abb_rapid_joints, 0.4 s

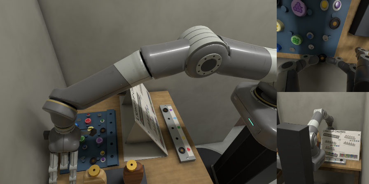R joints -15 69 -8 50 -5 58 -114, 836 172 867, 20 6 -98, -27 96 0, 19, tips 0 -24 158, 30 107 170, 0 19 159, -30 104 172. Torso joints 807. Base. Camera 561 451 1451, 2 -77 -64, -100 -5 4
MoveAbsJ [-15.4,69.2,-7.7,50.2,-4.9,57.5,-113.8], vmax, fine, tool0;
g_MoveTo 19.2;
Set_thumb [0.0,-24.0,157.6];
Set_index [30.3,106.6,170.4];
Set_middle [0.0,18.5,159.4];
Set_ring [-30.3,104.2,171.5];
Set_torso [807.1];
Set_base [0.0,0.0,0.0];

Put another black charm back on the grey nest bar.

MoveAbsJ [-15.2,68.1,-7.6,51.5,-4.9,57.4,-114.1], vmax, fine, tool0;
g_MoveTo 4.4;
Set_thumb [0.0,-20.2,155.6];
Set_index [30.3,103.0,172.2];
Set_middle [0.0,12.4,156.5];
Set_ring [-30.3,102.5,172.5];
